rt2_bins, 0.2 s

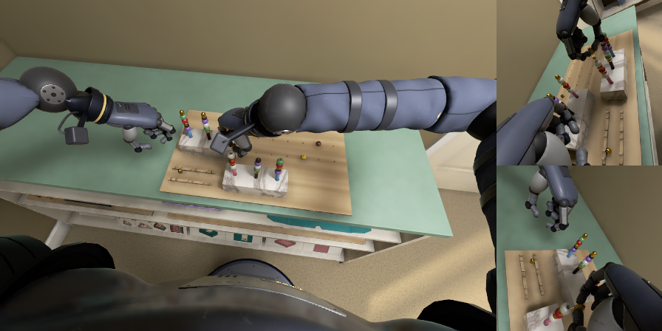R 410 87 174, -5 4 -100, 70 72 0, 1, tips 18 34 106, 19 56 108, 7 45 62, -10 43 56, -22 42 51. L 398 279 161, -5 -4 -100, -58 81 0, 11, tips 18 -29 106, 18 -65 108, 6 -43 74, -10 -41 66, -22 -39 60. Base. Head 8 60. Camera 116 9 610, 50 7 -86, 14 -99 0

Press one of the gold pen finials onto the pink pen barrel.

0 128 129 126 120 123 128 255 128 128 128 128 128 128 128 128 128 128 128 128 128 128 128 128 128 128 128 128 128 227 128 128 128 128 128 128 128 128 128 128 128 128 128 128 128 128 128 128 128 128
